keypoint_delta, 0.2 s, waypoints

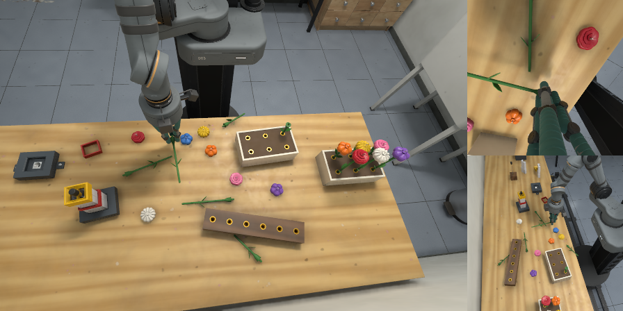R -141 668 358, 0 100 -1, -96 0 27, 17. Base. Camera 730, 8 91 41, 100 -9 0

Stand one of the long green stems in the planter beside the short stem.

R514450498507499503517501505 B500499500
